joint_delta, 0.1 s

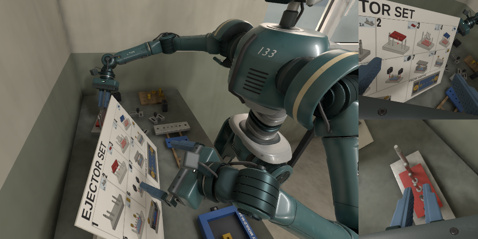R joints 73 52 -89 55 -55 60 -75, 591 -349 948, 26 54 -80, 90 -43 -1, 16. L joints 1 42 6 128 -97 63 -12, 429 189 1093, 52 -75 -40, -71 -64 28, 110. Torso joints 482. Base. Camera 498 461 1424, -28 -76 -58, -95 30 7

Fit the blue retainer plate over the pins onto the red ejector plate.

R536544493595473507551500 B500500500
